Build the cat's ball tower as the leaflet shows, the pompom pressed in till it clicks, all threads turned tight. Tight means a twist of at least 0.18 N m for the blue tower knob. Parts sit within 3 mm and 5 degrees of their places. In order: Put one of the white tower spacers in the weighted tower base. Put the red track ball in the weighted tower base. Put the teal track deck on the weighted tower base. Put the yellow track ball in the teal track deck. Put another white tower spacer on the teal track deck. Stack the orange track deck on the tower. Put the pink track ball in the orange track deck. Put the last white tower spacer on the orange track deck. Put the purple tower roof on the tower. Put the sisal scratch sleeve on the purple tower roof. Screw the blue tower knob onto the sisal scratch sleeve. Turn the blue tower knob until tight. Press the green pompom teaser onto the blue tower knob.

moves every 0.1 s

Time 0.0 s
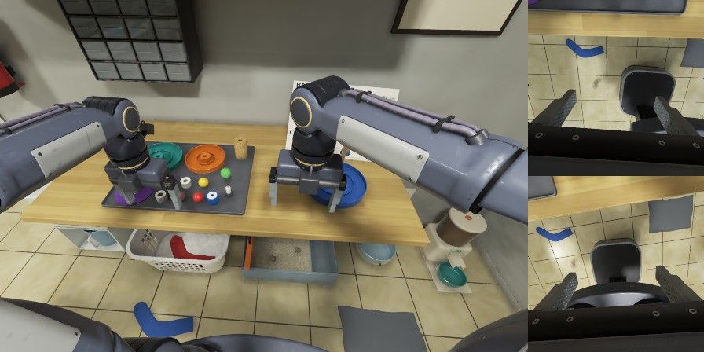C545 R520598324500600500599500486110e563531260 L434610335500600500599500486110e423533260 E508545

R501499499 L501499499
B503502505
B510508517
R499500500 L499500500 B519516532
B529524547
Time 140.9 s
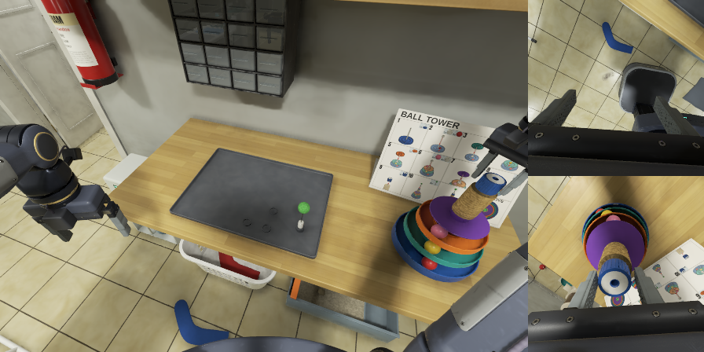C545 R630599340500600500448500586051e585542276 L410610314500600500600500510110e420533238 E500545

hold
R499500499500500500485
hold
R500499499
hold
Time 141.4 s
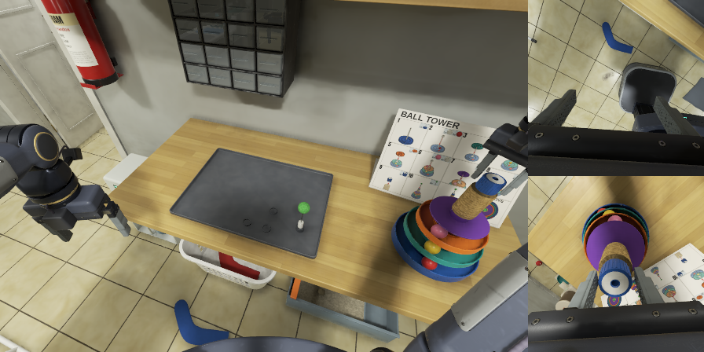C545 R630599340500600500446500584045e585542276 L410610314500600500600500510110e420533238 E500545

hold
hold
R499499500501502500500
R499499500501518500493e495499503
R499499500500539500500
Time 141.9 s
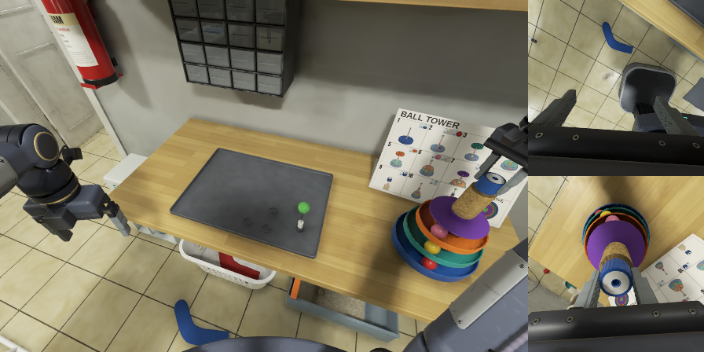C545 R630598340500600500464500593041e584542276 L410609314500600500600500510110e420533238 E500545

R499499500500549500500
R499499500500552500500
R499499500500553500500
R499499500500553500500
R499499500500553500500
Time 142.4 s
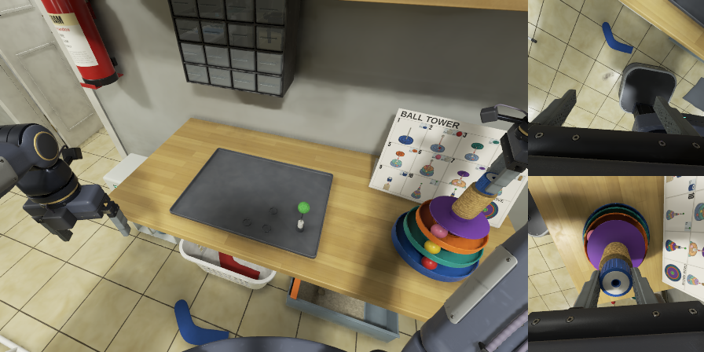C545 R630599340500600500558500581041e582541278 L410609314500600500600500510110e420533238 E500545

R499499499500554500500
R499499499500553500500
R499499499500552500500
R499499499500552500500
R499499499500553500500e492500507
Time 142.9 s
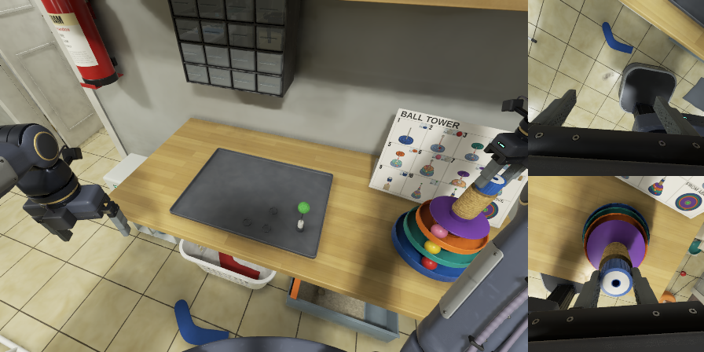C545 R630599340500600500600500495041e579541280 L410609314500600500600500510110e420533238 E500545

R499499499500553500500
R499499499500553500500
R499499499500553500500
R499499499500552500500
R499499499500553500500
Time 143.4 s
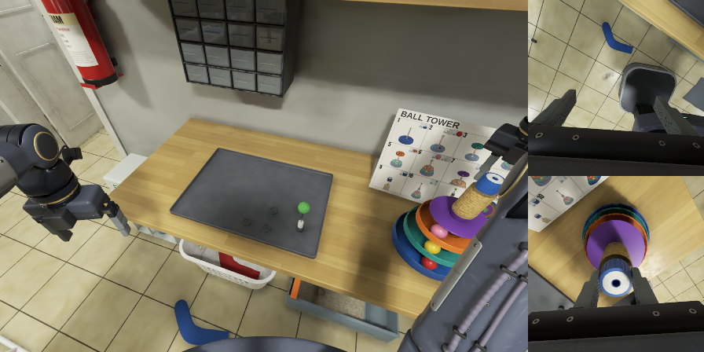C545 R630599340500600500549500413041e576541283 L410609314500600500600500510110e420533238 E500545

R499499499500554500500
R498500500500552500500
R498500500500551500500e491502510
R498500500500552501500
R498500500500552500500
